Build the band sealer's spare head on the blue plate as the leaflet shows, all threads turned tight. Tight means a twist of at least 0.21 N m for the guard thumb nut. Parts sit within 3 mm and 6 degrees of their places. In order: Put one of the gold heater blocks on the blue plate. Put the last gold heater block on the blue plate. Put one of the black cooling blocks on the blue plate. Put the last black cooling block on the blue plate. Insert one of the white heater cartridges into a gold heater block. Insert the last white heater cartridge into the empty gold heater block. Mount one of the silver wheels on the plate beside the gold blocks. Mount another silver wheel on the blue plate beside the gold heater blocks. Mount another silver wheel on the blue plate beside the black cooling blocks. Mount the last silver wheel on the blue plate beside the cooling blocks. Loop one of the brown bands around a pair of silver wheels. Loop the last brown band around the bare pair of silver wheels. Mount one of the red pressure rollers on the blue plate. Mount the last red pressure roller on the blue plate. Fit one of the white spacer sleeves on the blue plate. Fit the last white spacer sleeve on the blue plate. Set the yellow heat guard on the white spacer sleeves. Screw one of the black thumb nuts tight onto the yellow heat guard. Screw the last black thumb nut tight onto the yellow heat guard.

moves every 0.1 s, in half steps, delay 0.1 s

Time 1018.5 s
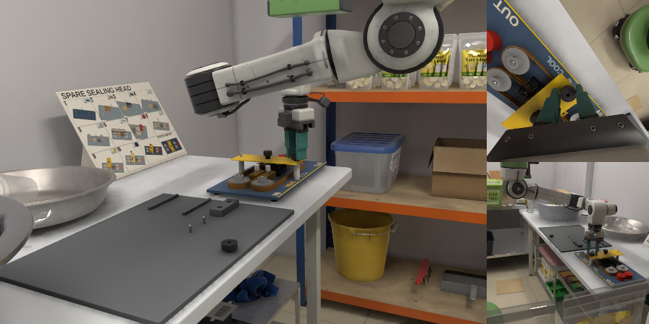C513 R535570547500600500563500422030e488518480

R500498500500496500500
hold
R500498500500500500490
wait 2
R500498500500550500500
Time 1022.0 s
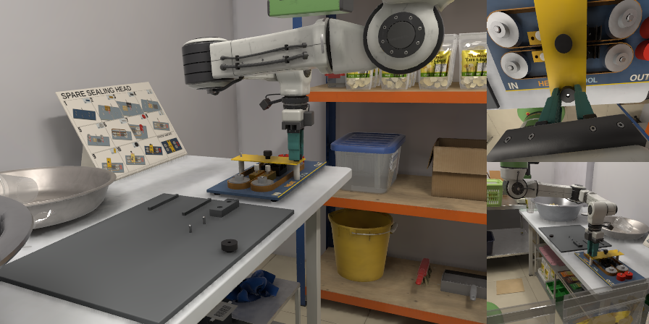C513 R535570547500600500536500593027e486505481

R503500499500528500500
R503500499500528500500
R503500499500528500500
R501500498498522499500
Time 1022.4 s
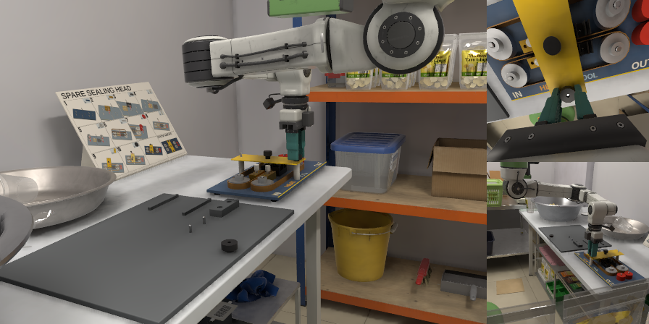C513 R535570547500600500553500585027e486504481

R501500498498516499500
R503500499500512500500
R503500499500512500500
R503500499500512500500
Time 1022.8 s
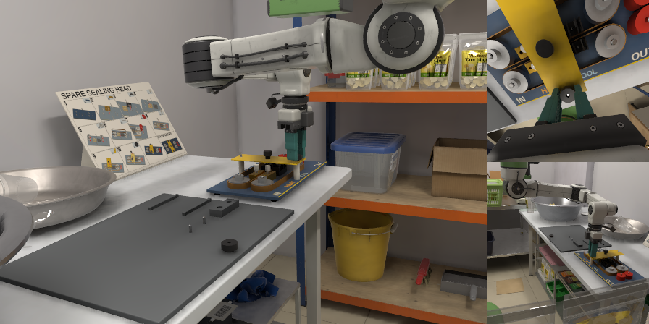C513 R535570547500600500563500578027e486504481

R501500498500512500500
R501500498500512500500
R501500498500512500500
R500500500500498500500
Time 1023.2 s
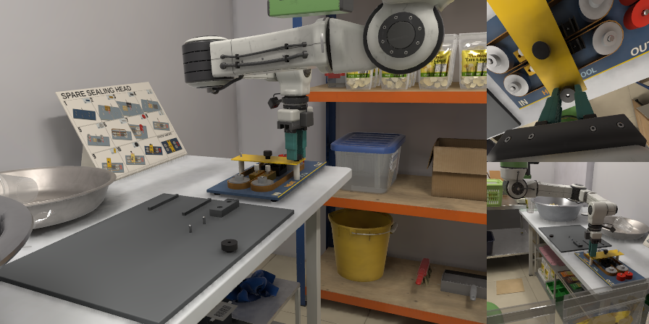C513 R535570547500600500568500573027e486504481

hold
hold
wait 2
R500500500500498500511
hold
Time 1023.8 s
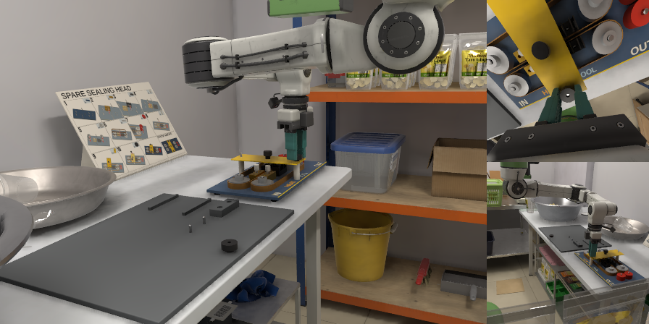C513 R535570547500600500568500573027e486505481

hold
hold
hold
hold
hold
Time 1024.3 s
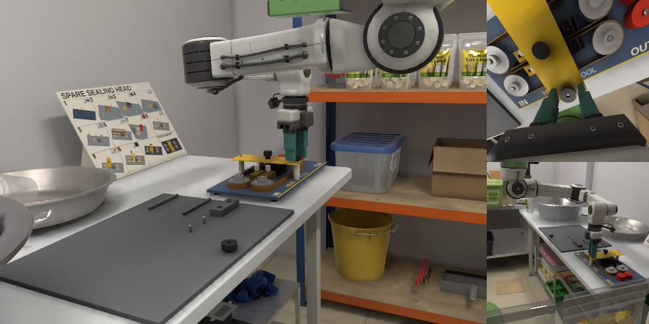C513 R535570547500600500568500574038e486505481

hold
R497480492
R493464480500496500500
R482468449500478500500
R471480420500458500504e466488427
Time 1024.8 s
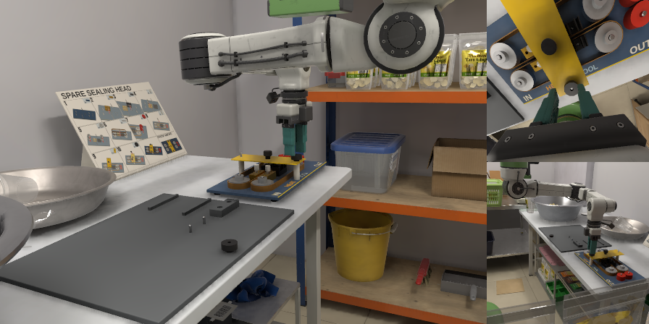C513 R534565544500600500565500576038e485503479

R461488401500444500500e461490403
R460494394500438500500e463494391
R458500389498436499500e472500386
R458504389498434499500e477504375
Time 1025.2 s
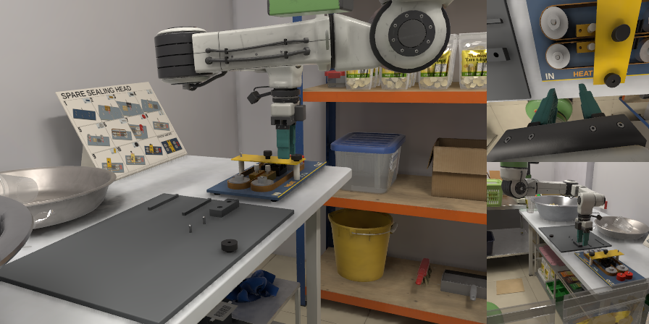C513 R526563522500600501528499596042e477501459

R458506389498434499500e488508373
R460508390498436499500e497504368
R460508390498436499500
R458510389498436499500e523518358
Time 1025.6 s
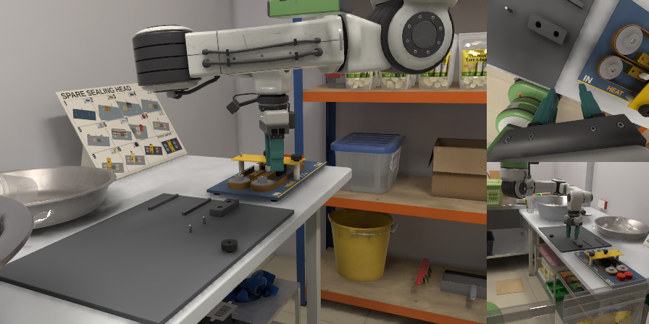C513 R517565498500600500480500598042e474502431

R459510391500436500500e540542354
R459510391499436502500e553542353
R459510391497436501500e564520360
R459512391498436499500e577504365
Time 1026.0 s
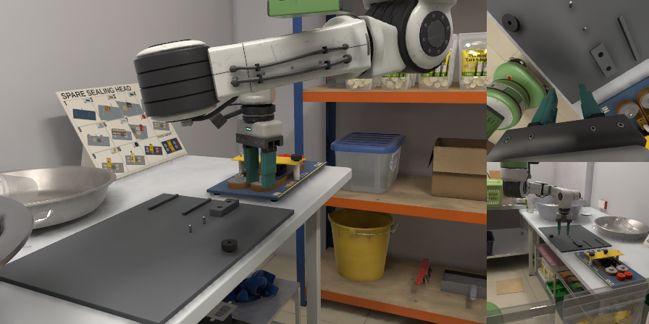C513 R508567474500600501436499577042e483509399

R459514391500436500500e593516372
R461512392500436500500e603522385
R462512399498442499500
R466514410498450499500
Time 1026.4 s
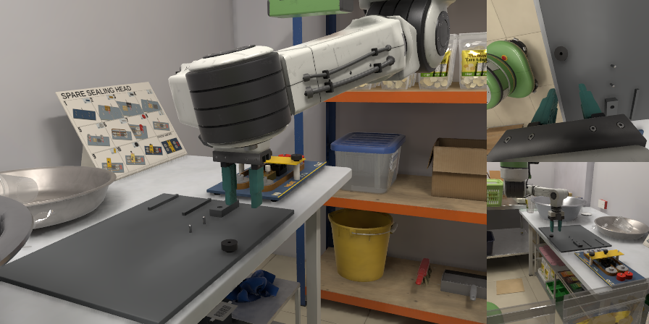C513 R500570451500600501408500538042e503512371

R475516435499468502500
R485516459499486502500
R493512482
hold
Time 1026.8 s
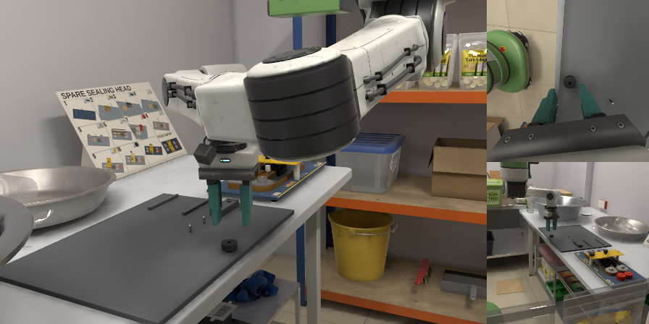C513 R495573438500600500402500518042e518513359

hold
R500498500
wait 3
R497512501
R495526502500502500500
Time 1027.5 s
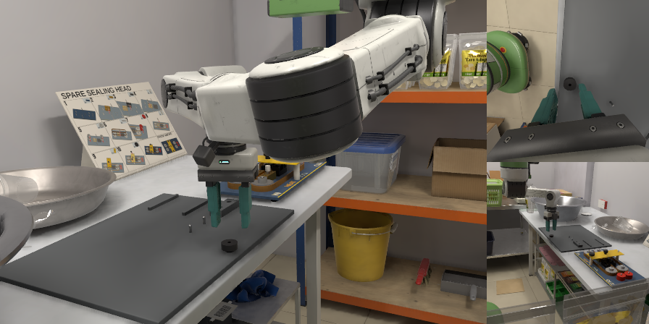C513 R495574438500600500402500519042e518513359

R495534502
R497536501
R497532501
R500526500
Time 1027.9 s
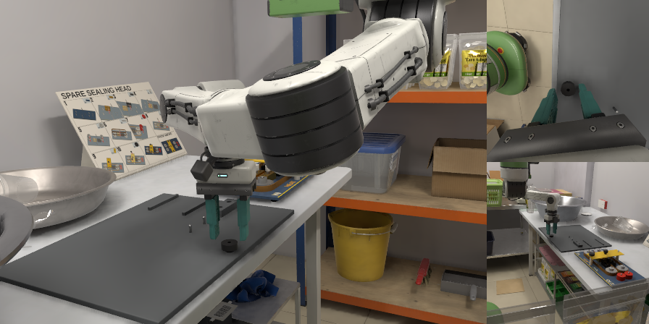C513 R494580438500600500402500520042e518517359

R502514501
hold
R500500500
R500500500500500500477
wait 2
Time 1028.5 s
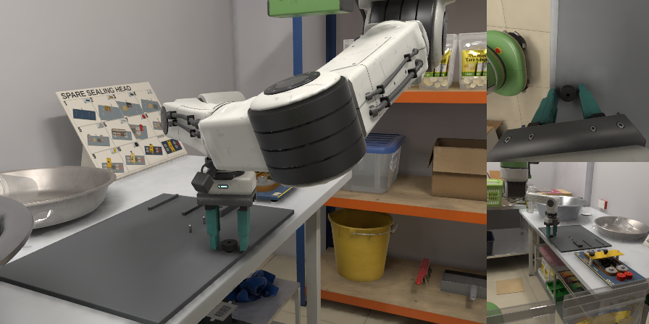C513 R494584438500600500402500520042e519519360

hold
hold
hold
hold
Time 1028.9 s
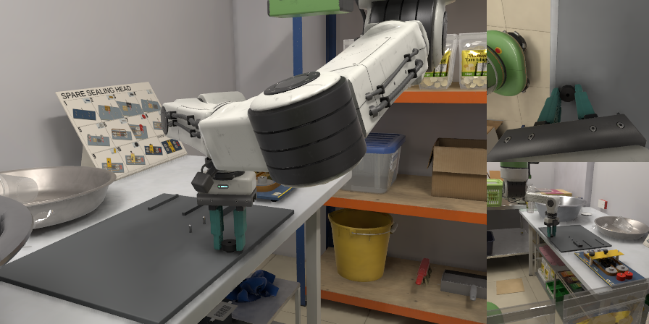C513 R494584438500600500402500520029e519519360

hold
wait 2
R500484515
R502470536500492500500
R503470571500466500500
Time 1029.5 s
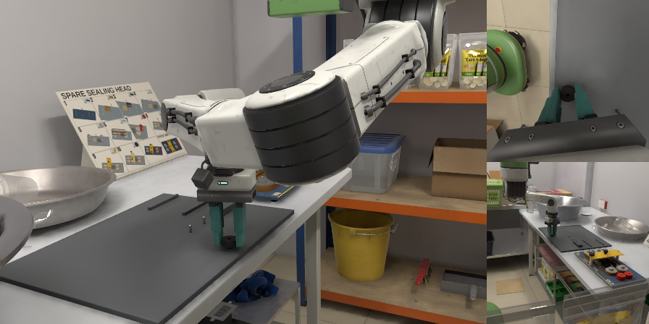C513 R494582441500600500402500519028e518519360

R505474600501438498500e414530585
R505476617500424500500
R504478623500418500500
R505478626500416500500e412508630
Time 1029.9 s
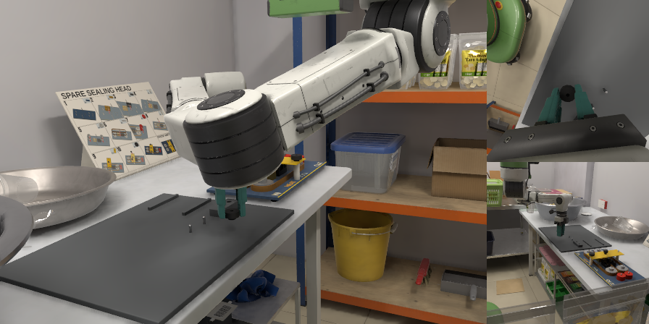C513 R495576462500600500404500473028e501524377

R508476625500416500500e414466631
R505476626500416500500e429460633
R505476626502416501500e450484633
R505476626502416501500e467498634
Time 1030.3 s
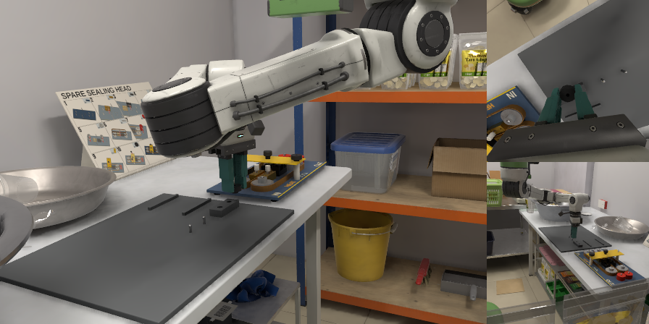C513 R496571490501600499438500422028e482521406

R506476624502416501500e474478628
R505476626502416501500e483468627
R505476626502416501500e495480624
R505478626500416500500e507490622
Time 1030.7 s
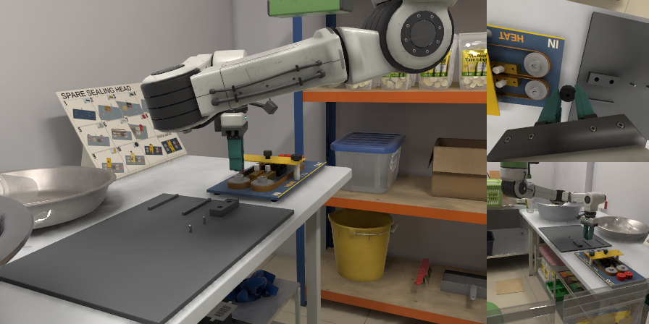C513 R497566517500600500496500400028e476517435

R503480625500416500500e516486622
R503484625501416503500
R503486625501418503500
R504492619502424501500
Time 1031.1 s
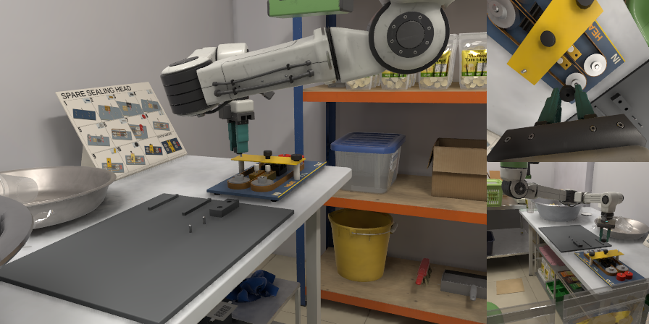C513 R498562545501600499555499417028e479514462

R502500607502434501500e542484596
R501516574501460503500e533494562
R499526539501486503500e520508530
R496520514502496501500e507512505
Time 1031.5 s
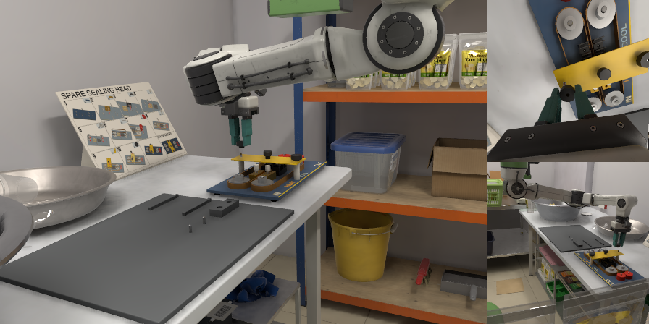C513 R499564564500600499583499444028e488512483

R497506503e500502500
hold
hold
hold
hold
